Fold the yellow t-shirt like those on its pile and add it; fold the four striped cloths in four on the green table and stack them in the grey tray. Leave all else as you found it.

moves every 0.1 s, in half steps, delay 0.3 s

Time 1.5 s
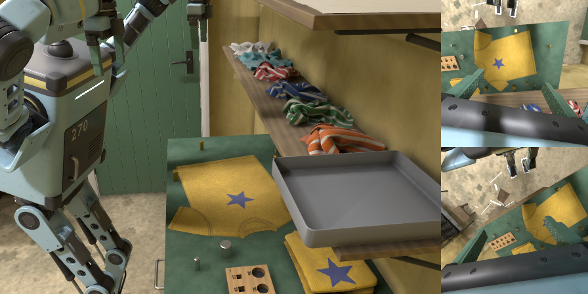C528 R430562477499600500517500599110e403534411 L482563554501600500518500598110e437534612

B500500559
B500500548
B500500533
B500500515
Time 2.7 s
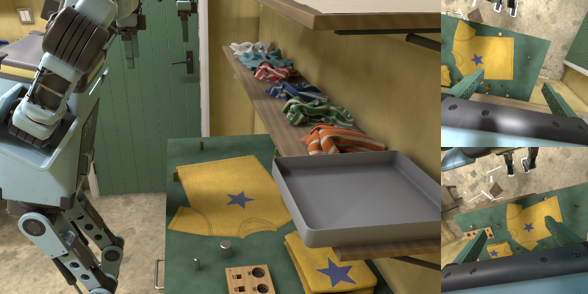C528 R440564496498600500488500599110e433535425 L468565585500600500490500599110e409535628

Re512520501 L488496499500500496500
L492492499
R500502500
hold
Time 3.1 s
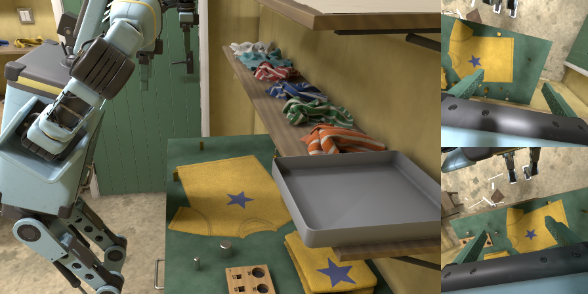C528 R447579497489599499489500599110e443549426 L469574585500600500489500599110e412545630

hold
R502504498500506500500 L502504502500494500500
R505506494500512500495 L502506502500488500495e508510505
R511510491500516498500 L504512502500482500500e513518509
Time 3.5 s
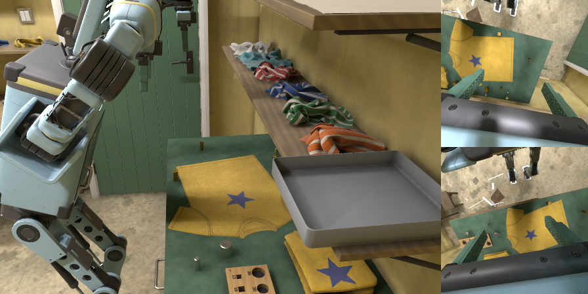C528 R447579497489599499488500599110e443549426 L468572585501600500489500599110e411545630

R517514488498522498496 L508516505500476500495e513518511
R520518484498528498500 L508518505500470500500
R522522482498534498495 L508522505500466500495
R522524480498536498500 L507526507500462500500
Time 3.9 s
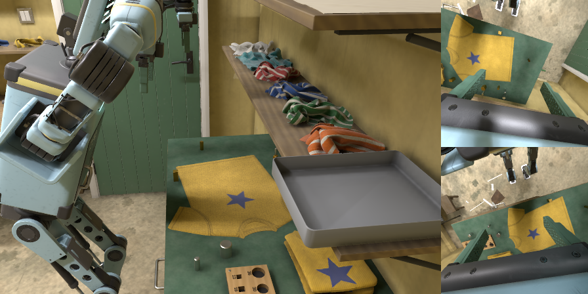C528 R448580496490599499496500600105e442550424 L468574586501600500481500598105e413547631

R522524480498536498496 L506526505500462500496e509518511
R522526482498534498500 L506526505500462500500
R522526484498534498495e506520483 L506528505500462502495
R520526484498536498500 L504526504500462500500
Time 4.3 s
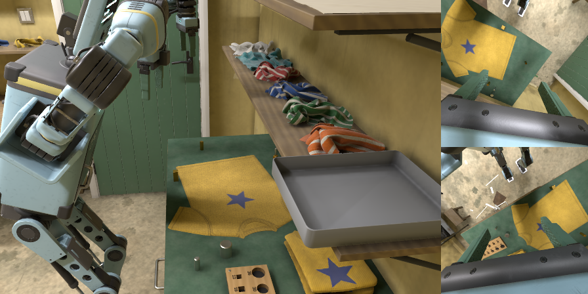C528 R453585492491600500521502598096e441552420 L470579587501600500457500590096e413549633

R520526484500536498495 L504528502500464500495
R518528486498536498500 L502528502500464500500e503514510
R518528486498536498496 L502530502500462500496e507518511
R515528488498534498500 L504530502500462500500e503514510
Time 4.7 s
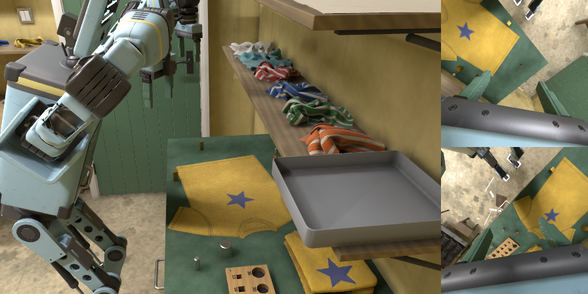C528 R458590489493600501546503589087e442555416 L471584588500600500433500574087e414551635

R515528488498534498495 L502530500500462500495e505514511
R513528489498536496500e501514488 L500530500500462500500e505514511
R511530491498536498496 L500532500500464500496e505516511
R511530491498536498500e505518490 L502534502500464500500
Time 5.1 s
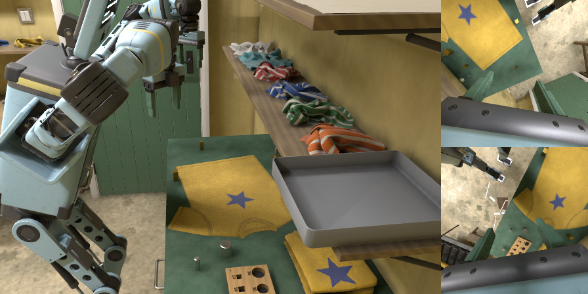C528 R461597486495600501568503573078e441557413 L472591588500600500414500552078e415554637

R511530493498536498495e509522491 L502532502500462500495
R507532495498534498500e507520491 L500532500500462500500e507520511
R505530494498534496496e501508492 L500532498500462500496e509522511
R504532496498534498500e499504494 L500536500500462500500
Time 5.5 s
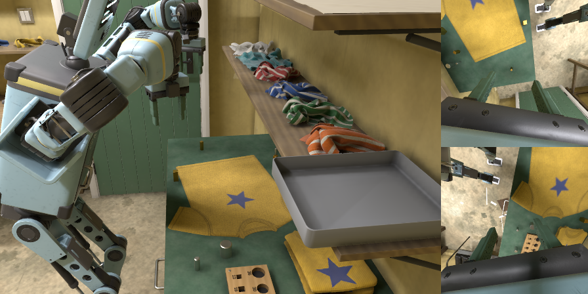C528 R464603483497600501586502551069e441560411 L472598588500600500403500526069e416557639

R502532498500534500500 L498534500500462500500
R500532500500534498500 L498536500500464500500
R500534500500532500495 L498536500500464500495e507524511
R500534500500532500500 L496536498500462500500e509526511
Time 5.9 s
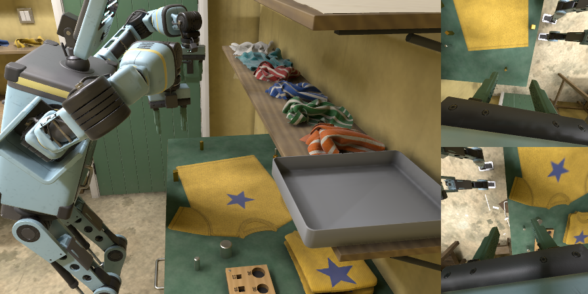C528 R466610482499600500596501527060e442563409 L472605588500600500400500496060e417561641

R500536500500532500500 L496538498500462500500e505516507
R498534500500530500500 L495536493500462500500e502504502
R498536500500530500496 L493540493500462500496e502506502
R500536500500532500500 L493540493500464500500e502506502
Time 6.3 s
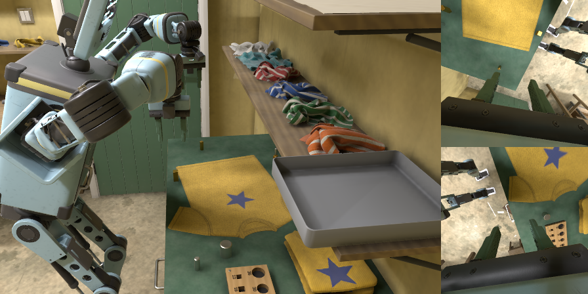C528 R466618482500600500600500501055e443564409 L471613588500600500405500468055e418565643

R500538500500532500500 L491542491500462500500e504506500
R498538502500530500500 L491540491500462500500e504504500
R498538502500530500496 L489542489500462500496e506506499
R498540502500532500500 L487544489500462500500e504504498
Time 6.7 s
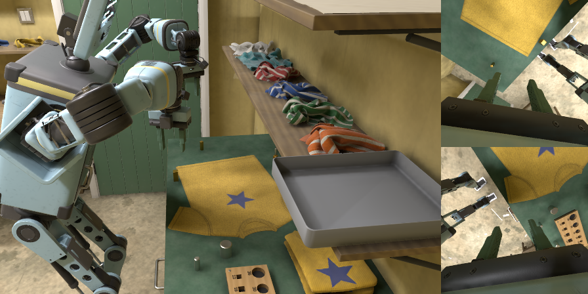C528 R466626482500600500597500477051e444566409 L470622587500600500418500443051e418566644

R498542502502532500500 L485544488500464500500
R498540502502530500500 L485542486500464500500
R498540502500530500495e509502509 L486546484500462500496e516524502
R498542504500532500500 L486548484500462500500e516526504
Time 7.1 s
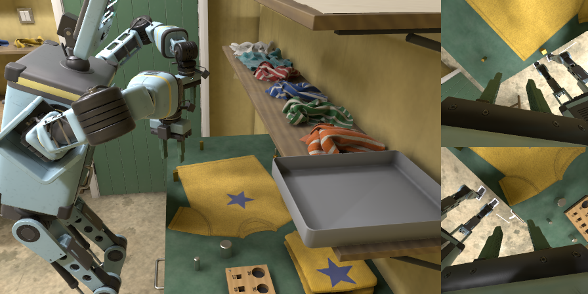C528 R465634483500600500589500455047e445567409 L468632584500600500438500421047e419567644

R497542506500532500500 L483546486500462500500e514518498
R496544504500532500500 L482548484500462500500e515512494
R496542504500530500496 L482548482500462500495e515506492
R495544506500530500500 L482548482500462500500
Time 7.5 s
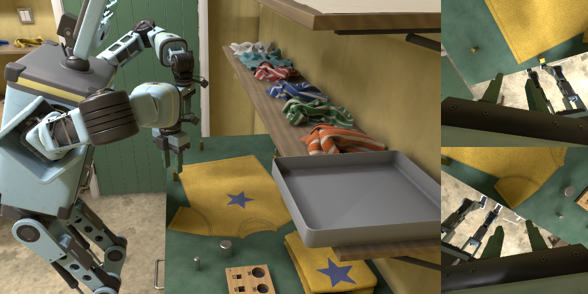C528 R465644483500600500576500435042e447569411 L465641581500600500463500407043e422571644

R495546506500532500500 L482550484500462500500
R495546506500532500500 L480550482500462500500
R495544508500530500497 L480548482500464500497
R495540508500526500500 L482542484500468500500
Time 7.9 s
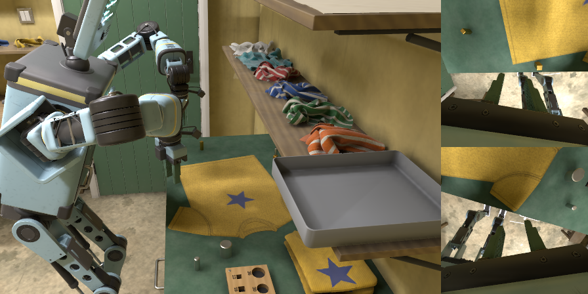C528 R464653484500600500558500419038e451571413 L461652577500600500491500400038e426573642

R497532506500522500500 L485536486500472500500
R498524504502518500500 L489528489500480500500
R496516504500512500500 L493520491500486500500
R498508502500506500500 L496510496
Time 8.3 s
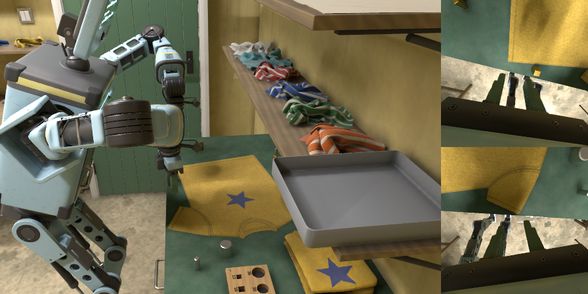C528 R463663486500600500538500408035e455575417 L456663574500600500518500402035e430576639

hold
R500500500
hold
E500501
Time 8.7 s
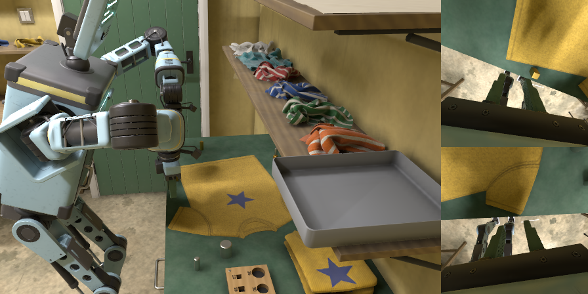C528 R462667486500600500529500404035e456577418 L455667572500600500529500404035e433578637

E500512
E500527
E500533
E500525
hold
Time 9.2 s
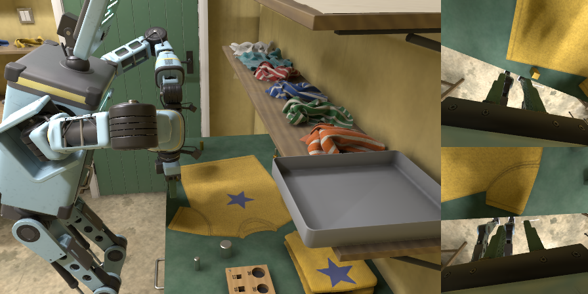C528 R462667486500600500529500404035e456577418 L455667572500600500529500404035e433578637

hold
hold
hold
hold
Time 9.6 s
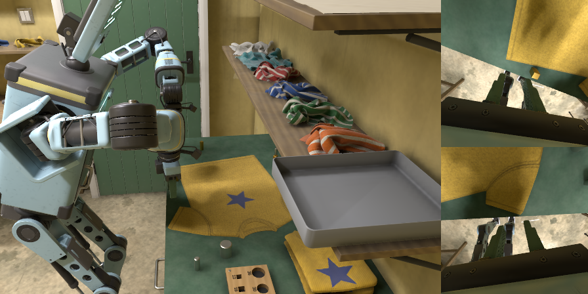C528 R462667486500600500529500404035e456577418 L455667572500600500529500404035e433578637

hold
R506502499500494500500 L502502502500504500500
R512504497500488500500 L504502502500510500500
R517504496500482500500 L508504505500518500500e500500500
R521506494500478500500 L511506505500524500500e500496500
R529508493500470500500 L513508505500530500500
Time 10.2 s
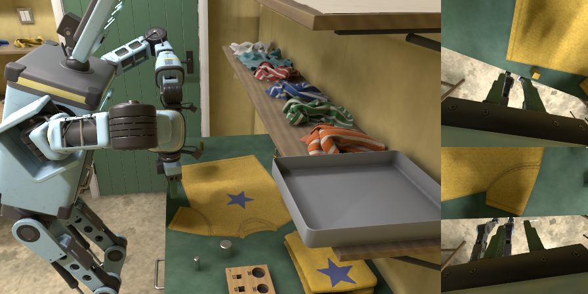C528 R463667486500600500532500405035e456577418 L455667572500600500527500404035e433578637

R535508492500464500500 L513508507500534500500
R535508492500462498500 L515508508500536500500
R535510492500464498500 L517510508500538500500
R535510490500464500500 L517510508500538500500
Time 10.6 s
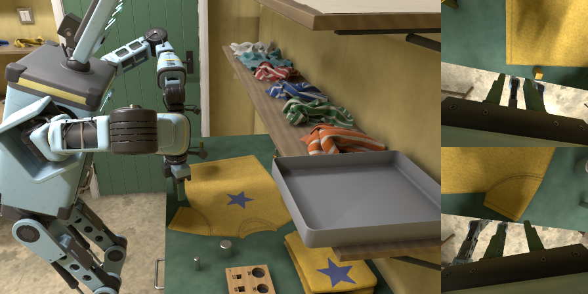C528 R469669485499600500550500413035e456579417 L457669573500600500507500400035e433578637

R535510490500462500500e504508498 L515508510500536500500e498528514
R535510492500462498500 L515510510500536500500
R535508492500462498500 L515510510500538500500
R537506492500462498500 L517506508498538498500
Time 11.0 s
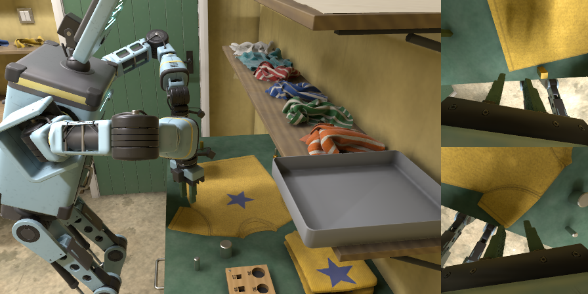C528 R476671483499600500572501431035e457582416 L461671575500600500479500402035e433581638

R535510490498464500500 L515510508500536500500
R535510492498464500500 L515510508500536500500
R537508492500462500500 L515510508500538500500
R537508492500462500500 L517510510500538500500
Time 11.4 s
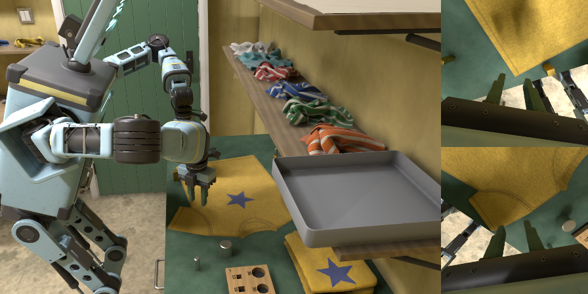C528 R484673481500600500589500454035e458584416 L464673577500600500452500412035e433585640

R535510492500462498500e505506507 L517508508500536500500e502502496
R535510492500462498500 L515508508500536500500e502498496
R535510492500462500500 L515510508500538500500
R533514492500464500500 L515514510500538500500
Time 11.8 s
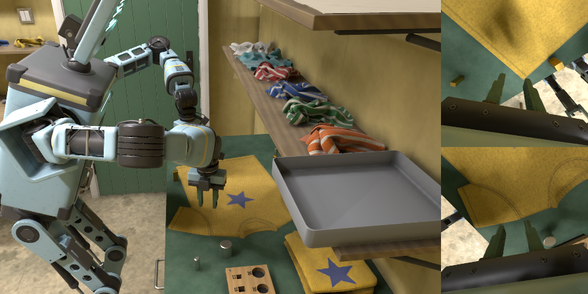C528 R492675479499600500598500481035e459587417 L468675579500600500429500429035e434587640

R535508492500464498500 L515508508498536500500
R531506491500468498500 L513506507498530500500
R525506493500474500500 L511506505500526500500
R521504496500480500500 L510504503500520500500
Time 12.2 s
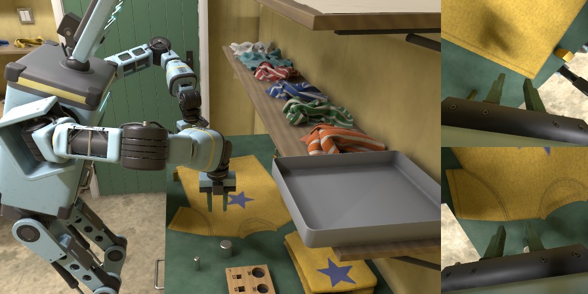C528 R500677477500600500600500509035e460589419 L472677581500600500412500452035e434588639

R514504498500486500500 L506502503500514500500
R506502499500492500500 L502502502
hold
hold
